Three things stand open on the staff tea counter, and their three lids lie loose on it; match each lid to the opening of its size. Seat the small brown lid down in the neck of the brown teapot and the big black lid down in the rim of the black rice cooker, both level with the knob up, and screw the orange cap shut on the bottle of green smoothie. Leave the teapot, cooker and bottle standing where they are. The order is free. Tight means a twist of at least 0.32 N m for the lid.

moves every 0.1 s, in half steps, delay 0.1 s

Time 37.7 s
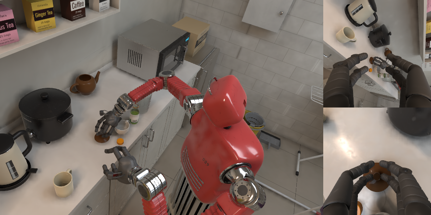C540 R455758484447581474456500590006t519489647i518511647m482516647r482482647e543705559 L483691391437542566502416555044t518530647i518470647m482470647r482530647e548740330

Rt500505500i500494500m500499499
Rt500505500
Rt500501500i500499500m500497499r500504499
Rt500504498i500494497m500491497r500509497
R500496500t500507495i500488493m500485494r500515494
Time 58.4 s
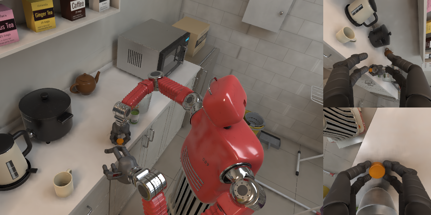C540 R484767480500600500400500496022t519481647i518519647m482520647r482480647e526704550 L483691391437542566502416555044t518530647i518470647m482470647r482530647e548740330

Rt500502499i500498499m500497499r500502499
Rt500511496i500487494m500485494r500514494
Rt500518492i500475488m500473488r500526488
Rt500523489i500469484m500467483r500532484
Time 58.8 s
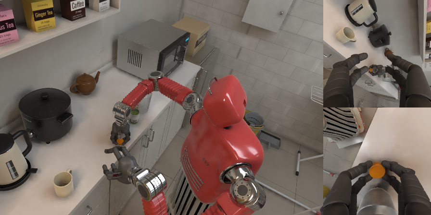C540 R484767480500600500400500496016t519484646i518516646m482518646r482482646e526704550 L483691391437542566502416555044t518530647i518470647m482470647r482530647e548740330

hold
R501494502t499520490
R501484502
R502470499
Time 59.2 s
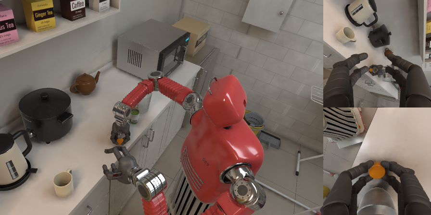C540 R484766480501600500400501496014t520486645i518516645m482517646r482483646e526704550 L483691391437542566502416555044t518530647i518470647m482470647r482530647e548740330

R502444499
R500420500
R500400500500498500500
R503394501500496500500
